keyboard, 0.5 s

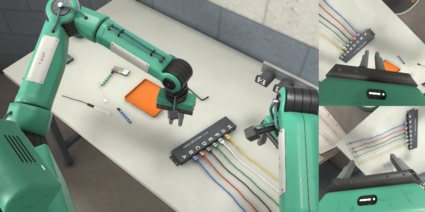R 259 779 470, 0 100 0, -42 0 91, 110. L 17 919 703, -1 100 0, -96 -1 28, 19. Camera 1096, -3 77 64, 100 4 0

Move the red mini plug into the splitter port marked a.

L> d45 f42 s14 q20
